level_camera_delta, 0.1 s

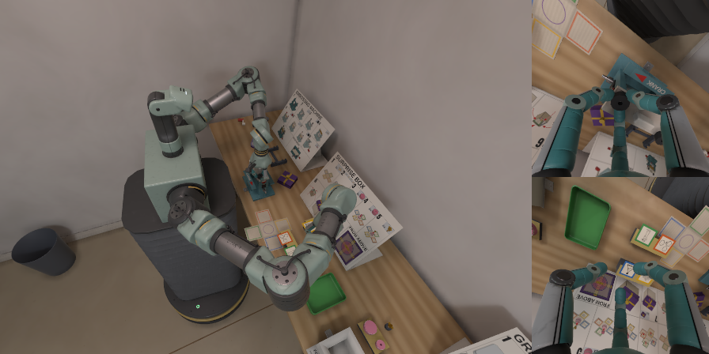R 231 788 413, 0 100 0, -29 0 96, 44, tips 0 -30 146, 26 15 147, -26 15 147. L 11 856 766, 0 100 1, -100 0 7, 20, tips 0 17 145, 16 -9 145, -15 -10 146. Base. Camera 1008, 3 75 66, 100 -4 0

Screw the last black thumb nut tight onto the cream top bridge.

R500500500500500500501t500501500i500500500m500500500 L499499501500569500485t500474484i469519476m528521477 B500500500
